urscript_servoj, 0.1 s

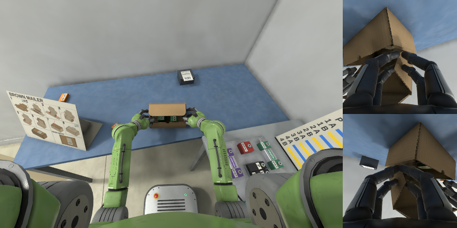R joints 1 -40 54 86 44 -59 -123, 541 -111 114, 74 36 -57, -55 81 -21, 0, tips 19 -6 144, 18 5 144, -18 7 146, -18 -12 147. L joints 0 -34 41 96 42 -62 -119, 538 113 113, 75 -34 -56, 53 82 21, 2, tips 18 10 144, 18 -8 145, -18 -11 148, -18 11 148. Torso joints 736. Base. Head -2 56. Camera 101 -2 771, 56 -2 -83, -3 -100 0
servoj([0.0111, -0.7029, 0.9497, 1.4954, 0.7686, -1.0361, -2.1486]) # right
rq_move(255) # right
set_thumb([0.019, -0.006, 0.144]) # right
set_index([0.018, 0.005, 0.144]) # right
set_middle([-0.018, 0.007, 0.146]) # right
set_ring([-0.018, -0.012, 0.147]) # right
servoj([0.0028, -0.5860, 0.7107, 1.6779, 0.7344, -1.0828, -2.0695]) # left
rq_move(252) # left
set_thumb([0.018, 0.010, 0.144]) # left
set_index([0.018, -0.008, 0.145]) # left
set_middle([-0.018, -0.011, 0.148]) # left
set_ring([-0.018, 0.011, 0.148]) # left
set_torso([0.736])
set_base([0.000, 0.000, 0.0000])
set_head([-0.0326, 0.9780])

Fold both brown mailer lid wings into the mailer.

servoj([0.0096, -0.6967, 0.9491, 1.4878, 0.7705, -1.0429, -2.1505]) # right
rq_move(254) # right
set_thumb([0.019, 0.013, 0.132]) # right
set_index([0.018, -0.022, 0.126]) # right
set_middle([-0.018, -0.026, 0.124]) # right
set_ring([-0.018, 0.026, 0.123]) # right
servoj([0.0034, -0.5790, 0.7115, 1.6710, 0.7466, -1.0954, -2.0788]) # left
rq_move(255) # left
set_thumb([0.018, -0.005, 0.137]) # left
set_index([0.018, 0.012, 0.133]) # left
set_middle([-0.018, 0.017, 0.132]) # left
set_ring([-0.018, -0.019, 0.131]) # left
set_base([0.000, 0.000, 0.0001])
